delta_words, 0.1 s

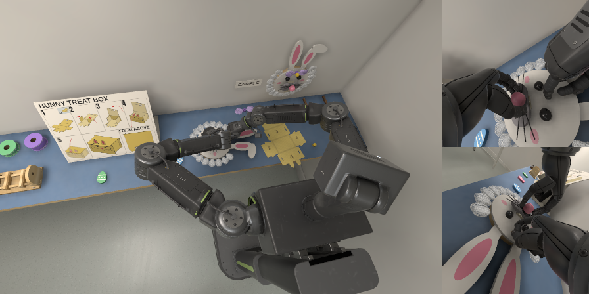R 121 996 494, -4 100 -1, -99 -4 -14, 0, tips 28 66 79, 24 92 102, 5 34 54, -9 31 49, -19 31 46. L 21 960 466, 2 100 -1, 52 -2 -85, 32, tips 13 -17 104, 20 -62 105, 6 -62 105, -8 -34 55, -18 -33 50. Base. Camera 1019, 6 91 41, 100 -7 0

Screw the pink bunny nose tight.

R right 3 down 8 away 1 tipright 2t500500500i498487504m500500501r500500500l500500500 L left 3 up 1 away 1 ccw 6 tipleft 1 close 1t500500500i500500500m500500500r500500500l500500500 B500500500
